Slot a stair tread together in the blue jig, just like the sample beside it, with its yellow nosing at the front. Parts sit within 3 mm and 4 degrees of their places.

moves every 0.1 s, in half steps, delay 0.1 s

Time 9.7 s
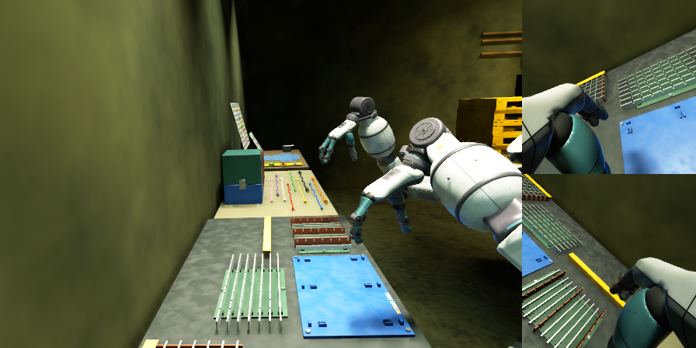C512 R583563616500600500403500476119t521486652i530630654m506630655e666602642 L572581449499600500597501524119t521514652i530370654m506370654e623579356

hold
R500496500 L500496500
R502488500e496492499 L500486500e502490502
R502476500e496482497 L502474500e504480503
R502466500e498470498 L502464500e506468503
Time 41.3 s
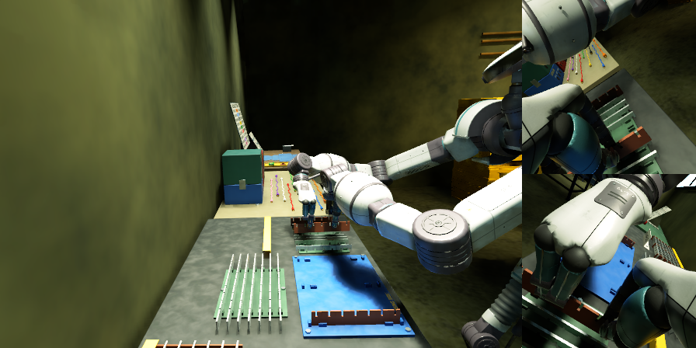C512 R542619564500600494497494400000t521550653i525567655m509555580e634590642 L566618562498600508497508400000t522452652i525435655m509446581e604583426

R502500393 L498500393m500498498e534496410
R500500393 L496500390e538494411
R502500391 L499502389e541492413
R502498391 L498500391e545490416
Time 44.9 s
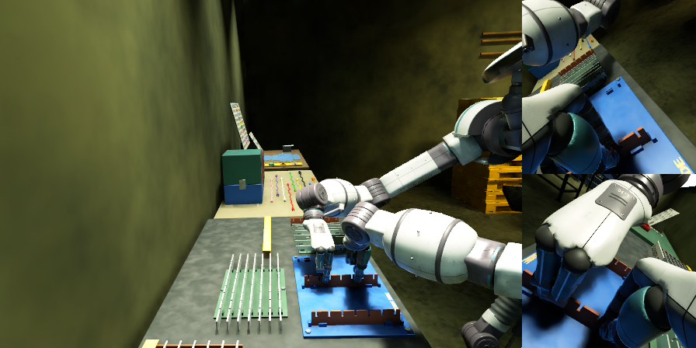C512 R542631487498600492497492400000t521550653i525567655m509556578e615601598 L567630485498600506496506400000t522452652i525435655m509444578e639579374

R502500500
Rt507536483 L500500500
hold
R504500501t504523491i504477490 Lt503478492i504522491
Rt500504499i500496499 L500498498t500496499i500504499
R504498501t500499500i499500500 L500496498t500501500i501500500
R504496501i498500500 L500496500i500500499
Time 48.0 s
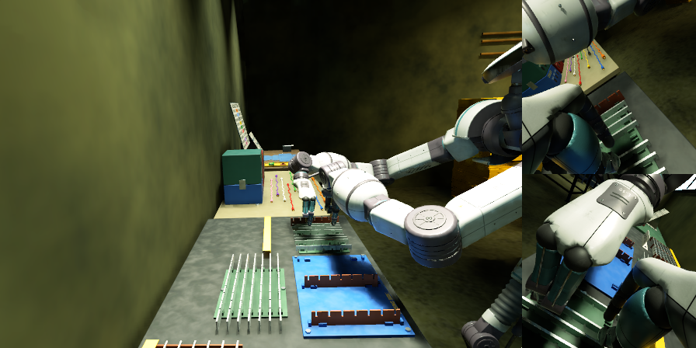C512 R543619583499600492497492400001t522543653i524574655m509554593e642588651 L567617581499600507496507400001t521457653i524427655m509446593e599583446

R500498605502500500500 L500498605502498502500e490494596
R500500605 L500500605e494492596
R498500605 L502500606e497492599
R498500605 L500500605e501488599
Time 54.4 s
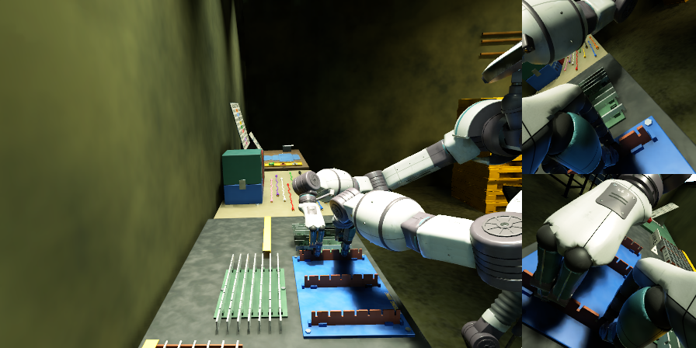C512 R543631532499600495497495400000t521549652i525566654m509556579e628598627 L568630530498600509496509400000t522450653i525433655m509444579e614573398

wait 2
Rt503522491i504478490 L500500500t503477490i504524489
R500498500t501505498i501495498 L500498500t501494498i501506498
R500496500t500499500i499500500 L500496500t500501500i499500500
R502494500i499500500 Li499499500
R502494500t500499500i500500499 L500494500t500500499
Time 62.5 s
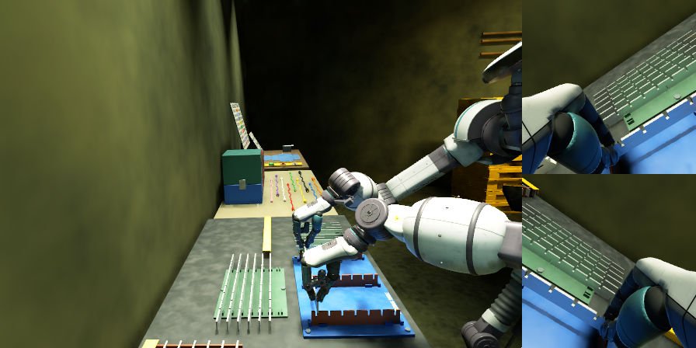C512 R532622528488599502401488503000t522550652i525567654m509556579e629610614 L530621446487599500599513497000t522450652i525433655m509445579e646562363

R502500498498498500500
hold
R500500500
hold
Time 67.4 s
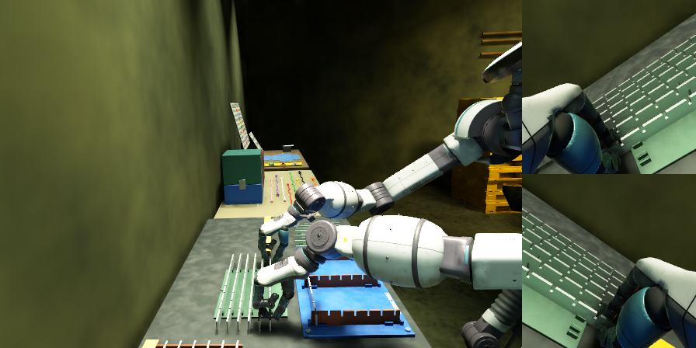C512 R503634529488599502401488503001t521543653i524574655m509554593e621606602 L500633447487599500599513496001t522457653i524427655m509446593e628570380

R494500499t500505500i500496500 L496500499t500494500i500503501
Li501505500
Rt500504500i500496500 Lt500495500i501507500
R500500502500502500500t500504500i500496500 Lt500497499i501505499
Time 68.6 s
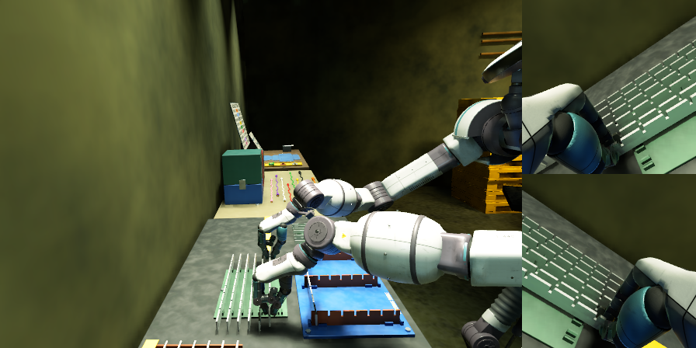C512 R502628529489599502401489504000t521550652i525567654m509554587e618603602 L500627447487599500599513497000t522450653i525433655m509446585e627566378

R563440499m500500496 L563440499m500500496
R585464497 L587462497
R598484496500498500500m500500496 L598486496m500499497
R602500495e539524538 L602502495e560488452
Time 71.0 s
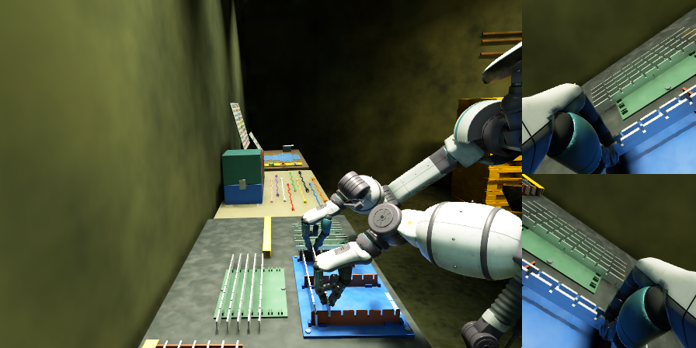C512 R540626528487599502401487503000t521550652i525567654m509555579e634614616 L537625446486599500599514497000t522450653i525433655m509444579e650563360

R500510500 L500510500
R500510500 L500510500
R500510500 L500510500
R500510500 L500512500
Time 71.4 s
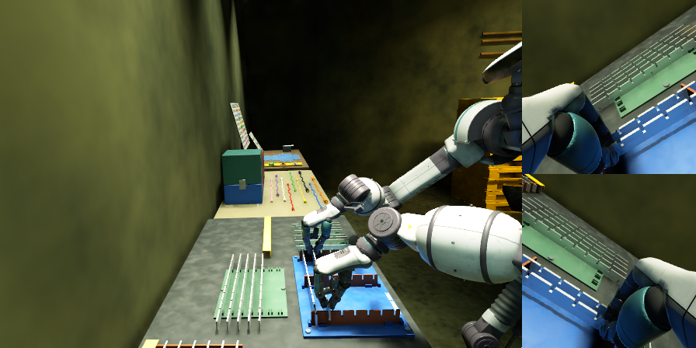C512 R540628528487599502401487503000t521550652i525567654m509555579e635615616 L537627446486599500599514497000t522450653i525433655m509444579e650564361

R500510500 L502510500
R500510500 L502510500
R502510500 L500508500
R502508500 L500506500
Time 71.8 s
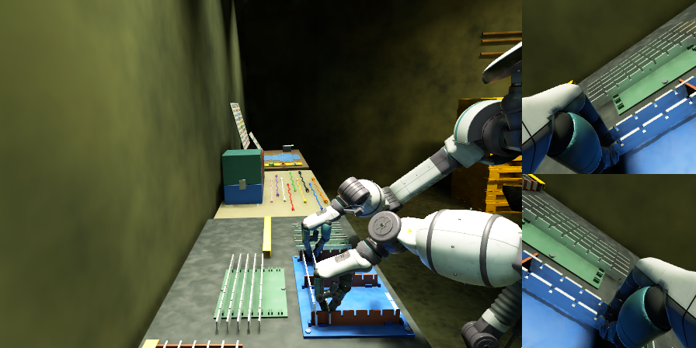C512 R540631528487599502401487503000t521550652i525567654m509555579e636616616 L538630446486599500599514497000t522450653i525433655m509444579e650565361

hold
Rt505534484i507465481m500501499
hold
Rt504527488i506471486 Lt504472487i505529486
Rt501511496i502489496m500499500 Lt502489496i502511496
R500498500t500499500i501500500m500499501 L500500500t500501500i499500500
Ri500501500 L500498500i499500500
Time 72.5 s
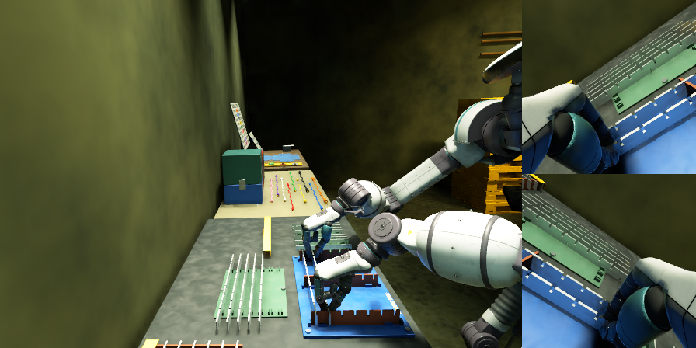C512 R540631528487599502401487503000t521549652i525569655m509555579e636616616 L538630446486599500599514497000t522451653i525432655m509444579e650565361

R498496500t500499500 L500496500t500501500i500500499
R500494500i499500500 L500494500i500500499
R500492500t500498500i500502500 L500492500t500502500i500498500
R500482500t500497499i500502499 L500482500t500503500i500497500
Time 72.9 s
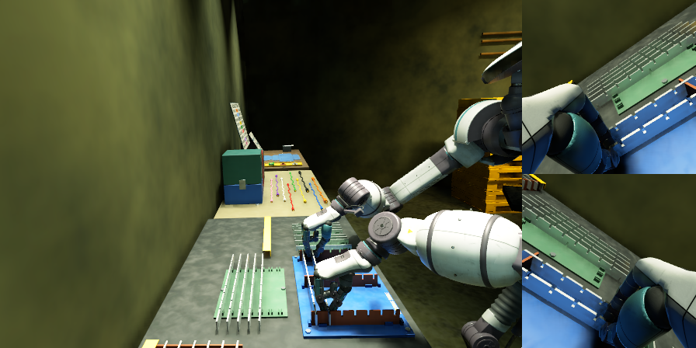C512 R540630528487599502401487503000t521547653i524571655m509555579e636615616 L538629446486599500599514496000t522453653i524430655m509444579e651565361

R498470500i500502499e488486502 L498470500i500497500
R482452501t500498500e474474496 L480452499m500500502
R459442502t500498501m500499506e461468488 L460442500t500501500m500502505
R429458501m500499505e455468477 L429458503t500501500m500501509e454488525
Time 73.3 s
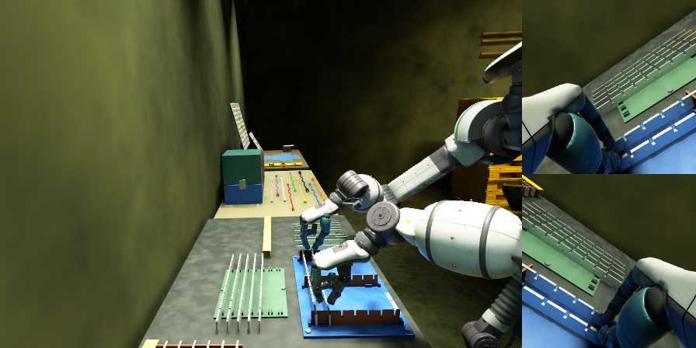C512 R536620528487599502401487503000t521544652i524572654m509555580e631611615 L533619446485599500599515496000t522456653i524427655m509445581e648562361

R403486502498500498500m500500510e456470469 L404486504500500498500m500500506e439500539
R391498502i499501501e457470465 L390500504t500501500m500500503e434508549
R388502503m500500506e457470463 L390502504m500500506e433508553
R393504502t500499500e460470460 L394504504500500500500e435508557
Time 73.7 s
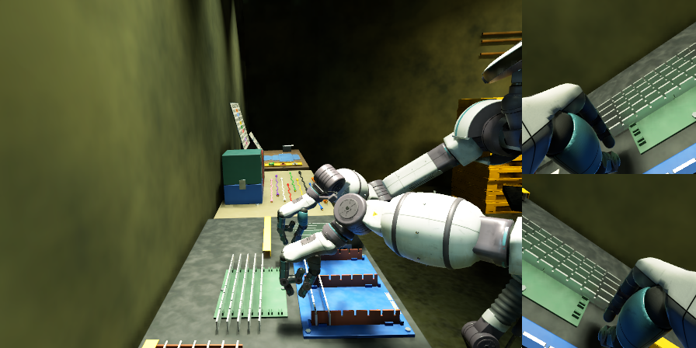C512 R514619528489599502401489503000t521543653i524574655m509554590e621604608 L511618446487599500599513496000t522457653i524427655m509446588e634562371

R398506503500500502500m500500503e462470458 L398506503e438508560
R422530505e477486466 L423532503e454516550
R451560503e497508477 L451560501
R478564501e508520489 L478562499
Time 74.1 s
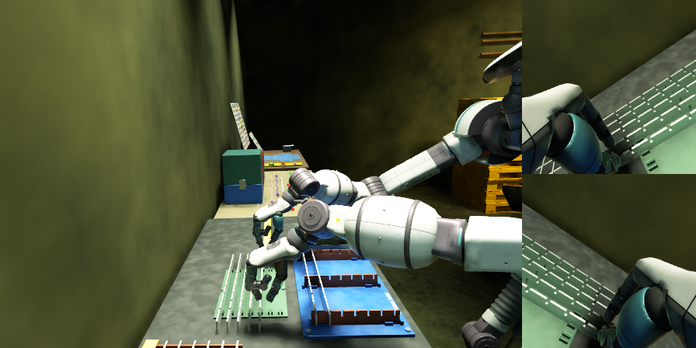C512 R497626529490599502401490503001t521543653i524574655m509554593e615600600 L495624447488599500599512496000t522457653i524427655m509446593e624565382

R494544497 L494542499
R502532498 L502532500
R502526500 L502528498
R500518502 L500518498
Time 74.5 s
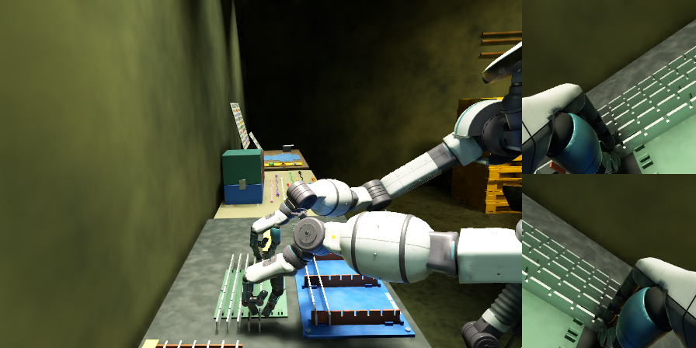C512 R496633529489599502401488503001t521542653i524574655m509554593e617603599 L494632447487599500599513496000t522457653i524427655m509446593e623569384

L500508500
hold
hold
hold
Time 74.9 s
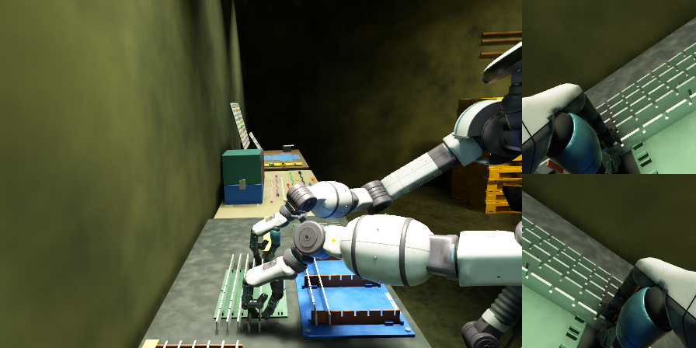C512 R496634529488599502401488503001t521542653i524574655m509554593e617604599 L493633447487599500599513496000t522457653i524427655m509446593e624569384

hold
hold
R498500500t500502501i500496500 L498502500t500498500i500502500
R496500499500500498500t501504500i501494500 L496500499498498498500t500496500i500504500
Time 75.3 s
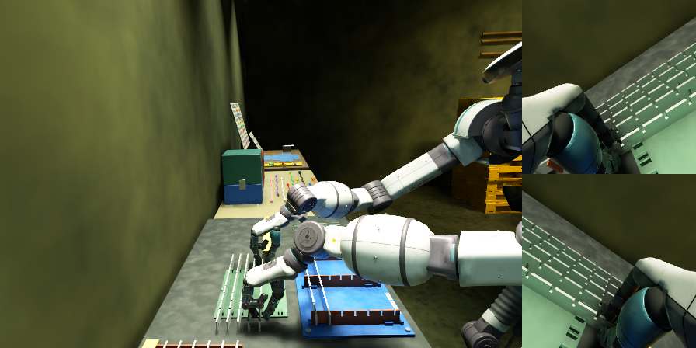C512 R496634529488599502401488503001t521543653i524573655m509554593e617604599 L493633447487599500599513496000t522457653i524427655m509446593e624569384

Rt501505500i501494500
Rt500506500i501494500 Lt500496500i500504500
R500502500i500497500 L500502500t500496500i501504500
Rt500506498i501491497m500500499 Lt500501500
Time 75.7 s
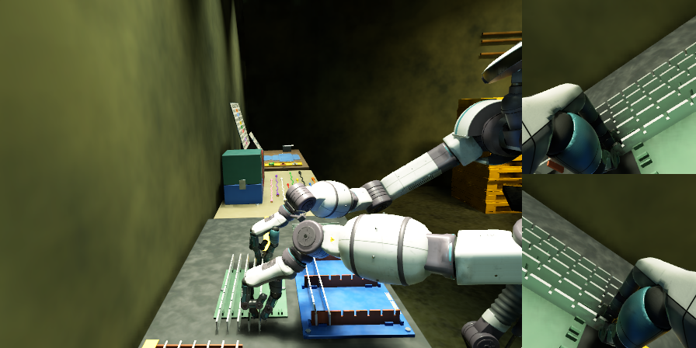C512 R495634529489599502401489503000t521547654i525568656m509554593e617603598 L493633447488599499599512497000t522453653i524431655m509446593e623569384

Rt502519492i504477490m500500497 Lt501488496i502512495m500500498
R500500500t504532484i507465481m500499496 L498500500t503475489i505525488m500501496
R500490500t505536482i507464480m500500496 L500492500t505463482i507534481
R500476500i507464481m500500496 L500476500t505465483i507533482m500500496
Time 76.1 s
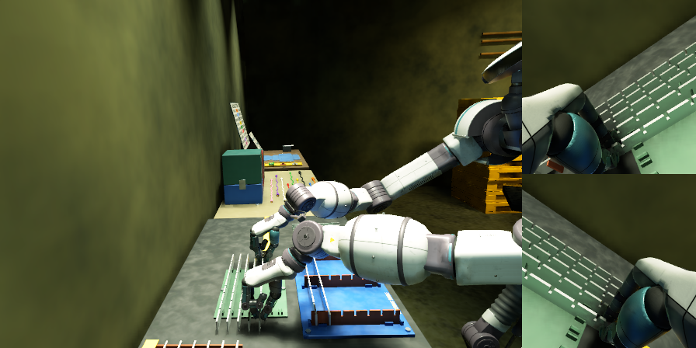C512 R495634529489599502401489503000t522548653i525566655m509554589e617603598 L493633447488599499599512497000t522451652i525434654m509446589e623569384

R504450501i507464481m500500496 L502450500m500500496
R512432500m500500496 L512432500m500500496e502468484
R541430498i507463480m500500496 L540430500m500500496
R571446497e515502537 L571446499
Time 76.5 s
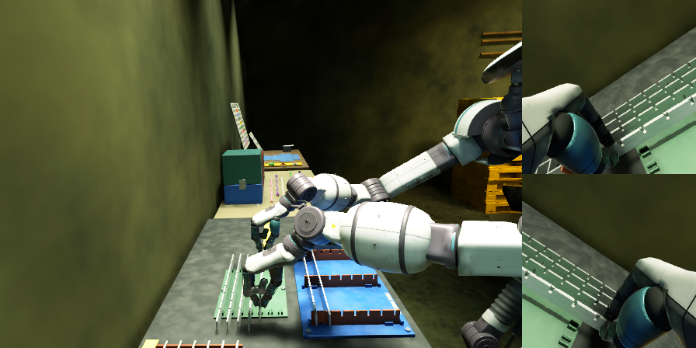C512 R499622529489599502401489503000t522549652i525566655m509554584e616601601 L497620447488599499599512497000t522451652i525434654m509446585e625564380

R594472496m500500496e528518543 L593468498m500500496
R602488497e538526542 L604488497
R608500496e543530539 L607500498m500499497
R606500496m500501498e541528536 L607502498502502498500
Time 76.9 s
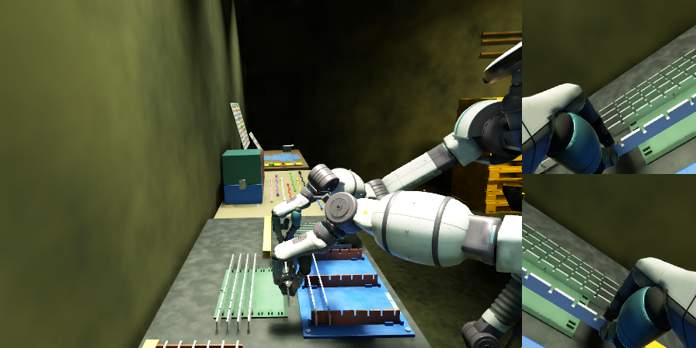C512 R520618528488599502401488503000t522549652i525566655m509554580e623606610 L518616446487599499599513497000t522451652i525434654m509446581e638561368

R606502498e540526532 L607502498
R606502496e540526530 L606504498m500499498
R598506496e537522526 L596506496
R581512496e533520521 L583512496
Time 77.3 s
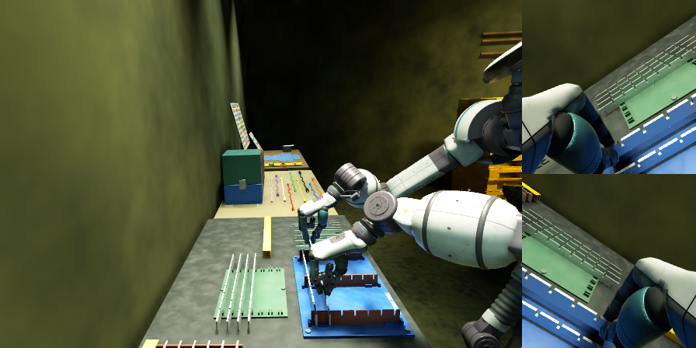C512 R542618527488599501401488503000t522549652i525566655m509555579e632611617 L540617446487599500599513497000t522451652i525434654m509444579e651559359

R549520497e524516514 L551520500
R520524499500500498500e513512506 L520522501
L502518500
R498506500500498498500
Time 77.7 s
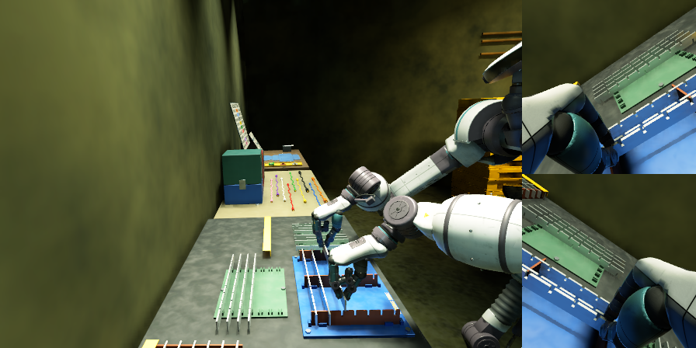C512 R549622527488599502401488503000t522549652i525566655m509555579e636614619 L547621445487599500599513497000t522451652i525434654m509444578e655559357

hold
hold
hold
hold
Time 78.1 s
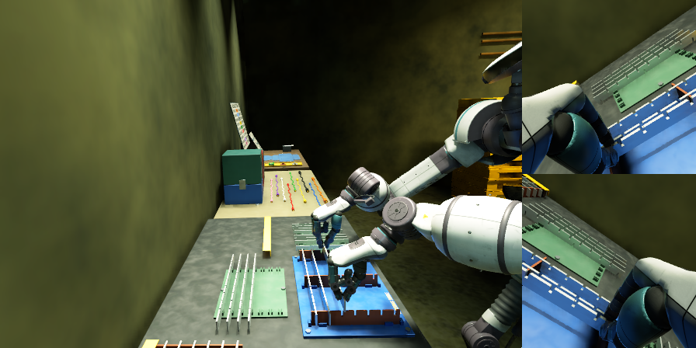C512 R549622527489599502401489503000t522549652i525566655m509555579e636614619 L547621445488599500599512497000t522451652i525434654m509444578e655559357

R498500500 L498502502
R494502499 L496504501500500502500
R494506501500498502500 L496506501
R496508499 L498508500
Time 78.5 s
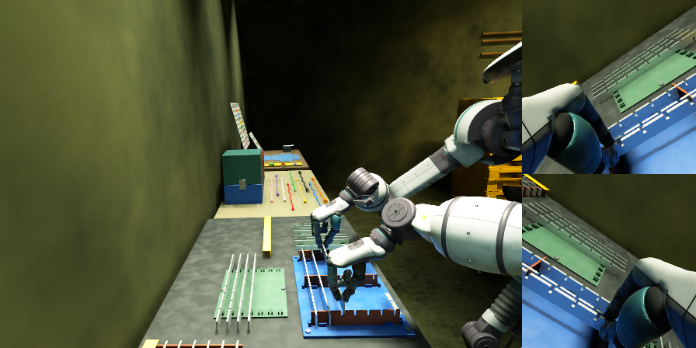C512 R548623527488599502401488502000t522549652i525566655m509555579e636614619 L546622445487599500599513497000t522451652i525434654m509444578e655560357

R500510500 L500508500
R500510500 L500510500
R500512500 L500510500
R500510500 L500510500
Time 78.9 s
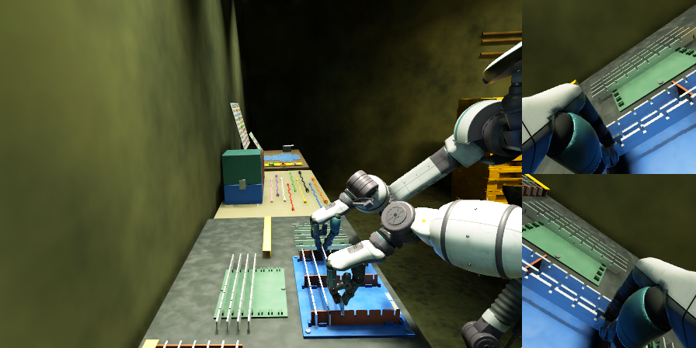C512 R547626527488599502401488502000t522549652i525566655m509555579e637615619 L546624445487599500599513497000t522451652i525434654m509444578e655561357

R502510500 L502510500
R502510500 L502512500
R500510500 L500510500
R500510500 L500510500
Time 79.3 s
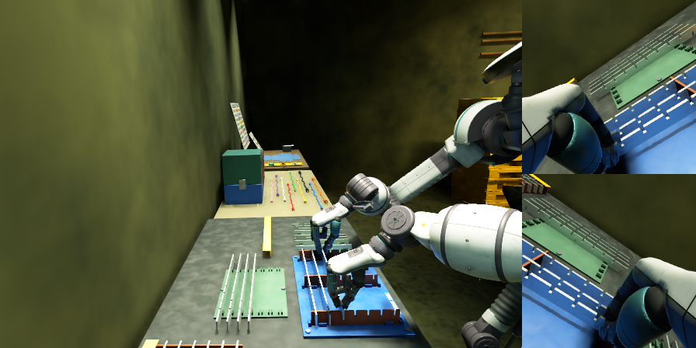C512 R547628527488599502401488502000t522549652i525566655m509555579e638616619 L546627445487599500599513497000t522451652i525434654m509444578e655562358

R500510500 L500510500
R500510500 L500510500
R500510500 L502510500
R500512500 L502510500
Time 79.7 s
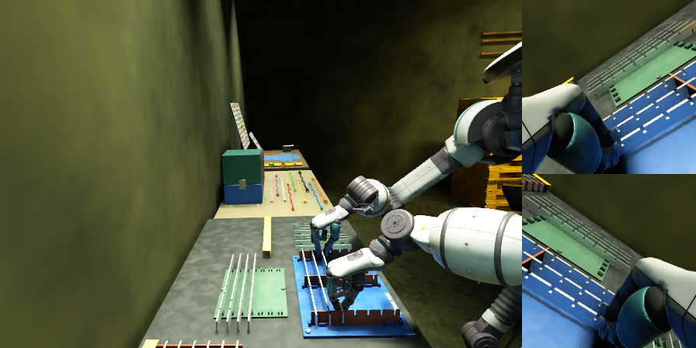C512 R547631527488599502401488502000t522549652i525566655m509555579e639617619 L546629445487599500599513497000t522451652i525433654m509444578e655563358

R500508500 L500508500
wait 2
R500502500500500500500t503523491i504475489 L500502500t503478491i504523490
R500500500t501506498i501494498 L500500500t501495498i501506498
R500498500t500499500i499500500 L500498500t500501500i499500500
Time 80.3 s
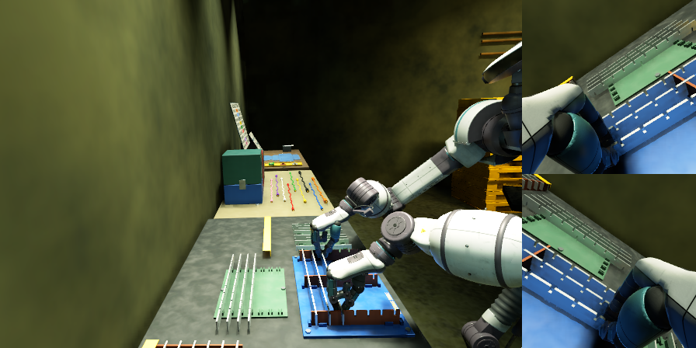C512 R548631527488599502401488502000t522548653i526567655m509555579e640617619 L546630445487599500599513497000t522451652i526433655m509444578e655563358

R500496498i499500500 L500496502i499500500
R500494500t500499500i500500499 L500494502t500501500i500500499
R500490500i500500499 L500490500i500500499
R500478500t500497499i500503499 L500478500t500502499i499498499
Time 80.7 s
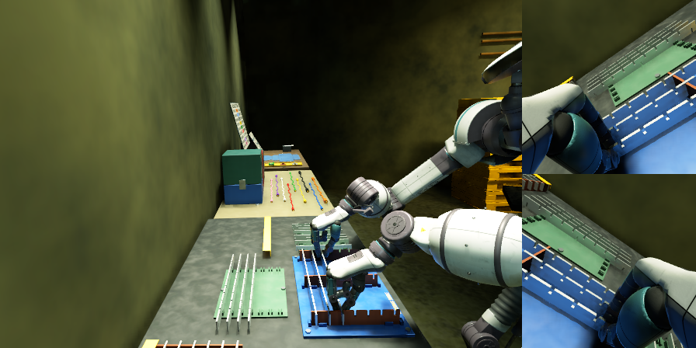C512 R547630527488599502401488502000t522546653i525568655m509555579e639617619 L546629446487599500599513497000t522454653i525431654m509444578e655563358

R496464499t500495500i499506500m500499505e482482499 L496464499
R474448500i499506500m500499509 L474448500i500498500
R445444502t500498501i499503500m500501507 L445444502t500501501i500498501m500500502e466480513
R417466502t500501501m500500503 L417466504t500502501i500498501m500501509
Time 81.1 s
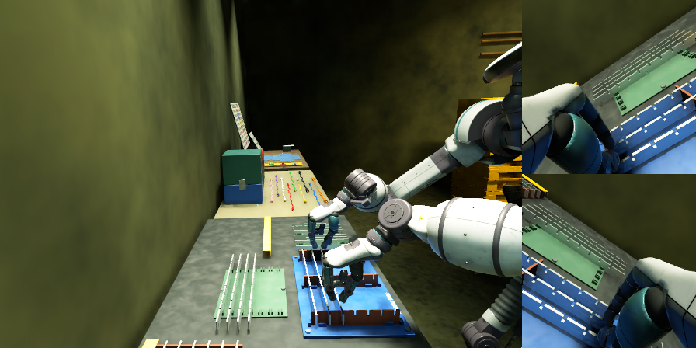C512 R542620527488599502401488502002t521541653i524574655m509554586e633612617 L540618446487599500599513497000t522455652i524429654m509444579e651560359

R396490503m500500503 L396490503m500501507
R390502504t500501500m500500503e456472469 L391502502t500501501i500499500m500501510
R390500504e454468467 L388500503m499500507
R392498504m499500503e457468463 L390498504
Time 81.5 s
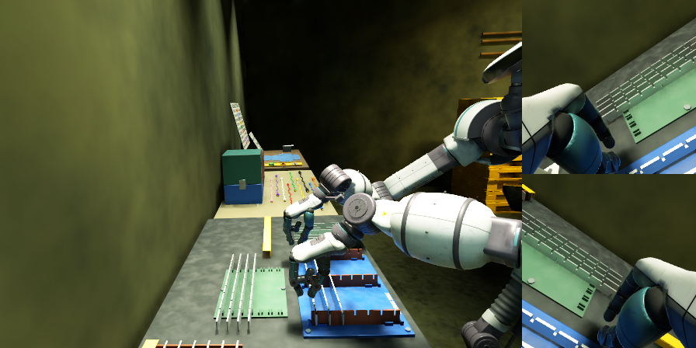C512 R519619528489599502401489502001t522543653i524574655m509555589e623605610 L517617446488599500599512497000t521457653i524427655m509446590e637562369

R392500504500500502500m499500504e458468459 L392500504m500500503
R390502504m500500502e458464455 L391502502500500502500
R394510502m500500501e460468454 L394510502
R419534502e477484462 L419534502
